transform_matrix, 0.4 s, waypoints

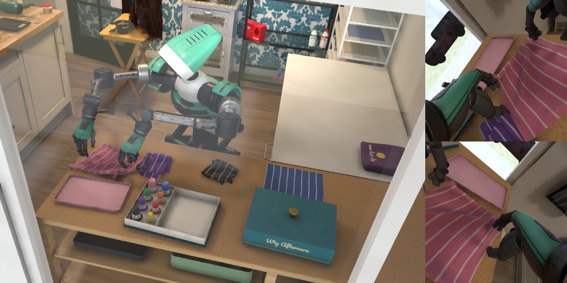R 687 -111 851, -5 -1 -100, 94 35 -5, 49, tips 15 16 124, 24 80 126, 7 79 125, -10 40 66, -21 39 60. L 628 86 857, -5 -1 -100, -100 4 5, 44, tips 15 -17 124, 24 -76 126, 6 -77 126, -10 -40 66, -21 -39 59. Base. Camera 1556 1143 1993, -67 -46 -59, -60 79 7
right matrix: -0.350 0.936 -0.046 0.687 0.937 0.350 -0.008 -0.111 0.008 -0.046 -0.999 0.851; gripper: 0.049; thumb: 0.015 0.016 0.124; index: 0.024 0.080 0.126; middle: 0.007 0.079 0.125; ring: -0.010 0.040 0.066; little: -0.021 0.039 0.060
left matrix: -0.037 -0.998 -0.050 0.628 -0.999 0.037 -0.006 0.086 0.008 0.050 -0.999 0.857; gripper: 0.044; thumb: 0.015 -0.017 0.124; index: 0.024 -0.076 0.126; middle: 0.006 -0.077 0.126; ring: -0.010 -0.040 0.066; little: -0.021 -0.039 0.059
base: 0.000 0.000 0.000

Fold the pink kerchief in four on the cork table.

right matrix: -0.350 0.936 -0.041 0.692 0.937 0.350 0.003 -0.111 0.017 -0.037 -0.999 0.833; gripper: 0.050; thumb: 0.015 0.015 0.124; ring: -0.010 0.040 0.065
left matrix: -0.037 -0.998 -0.049 0.634 -0.999 0.038 -0.008 0.083 0.010 0.049 -0.999 0.831; gripper: 0.039; thumb: 0.015 -0.019 0.124; index: 0.024 -0.074 0.126; middle: 0.006 -0.074 0.126; ring: -0.010 -0.039 0.066; little: -0.021 -0.039 0.060
